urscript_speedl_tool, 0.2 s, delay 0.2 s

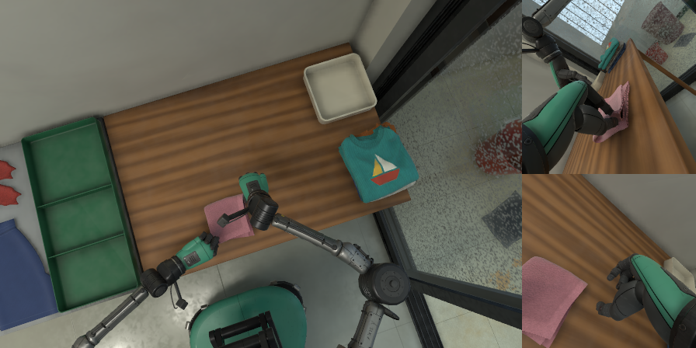R -33 1062 119, 2 99 -11, -30 11 95, 29, tips 15 16 124, 15 77 125, 7 44 74, -10 40 66, -21 39 60. L -143 1123 -22, 27 83 49, -84 45 -29, 0, tips 16 -36 126, 16 -53 126, 7 -45 63, -10 -43 56, -22 -42 51. Base. Camera 1164, 0 99 17, 100 0 0

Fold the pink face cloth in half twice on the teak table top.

speedl(in_tool([-0.035, -0.066, 0.018, -0.33, 0.05, -0.54]), a=5) # right
rq_move(178) # right
set_thumb([0.000, 0.000, 0.000]) # right
set_index([0.000, 0.000, 0.000]) # right
set_middle([0.000, 0.000, 0.000]) # right
set_ring([0.000, 0.000, 0.000]) # right
set_little([0.000, 0.000, 0.000]) # right
speedl(in_tool([0.000, 0.000, 0.000, 0.00, 0.00, 0.00]), a=5) # left
rq_move(255) # left
set_thumb([0.000, 0.000, 0.000]) # left
set_index([0.000, 0.000, 0.000]) # left
set_middle([0.000, 0.000, 0.000]) # left
set_ring([0.000, 0.000, 0.000]) # left
set_little([0.000, 0.000, 0.000]) # left
set_base([0.000, 0.000, 0.00])
